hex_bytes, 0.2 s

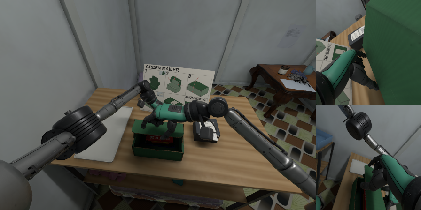R -16 380 267, -43 90 -5, -86 -40 33, 41, tips 15 9 125, 15 86 125, 6 43 74, -10 41 66, -22 39 59. L 12 553 442, -7 99 -15, -99 -5 13, 71, tips 16 12 123, 15 -105 124, 6 -43 74, -10 -40 66, -22 -39 59. Base. Head 7 41. Camera 636, 0 69 73, 100 1 0

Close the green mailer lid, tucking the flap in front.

76384E7767FF6B0A7183C800800800800800800800800800800800800800800800800800800800800800438800800800800800800800800800800800800800800800800800800800800
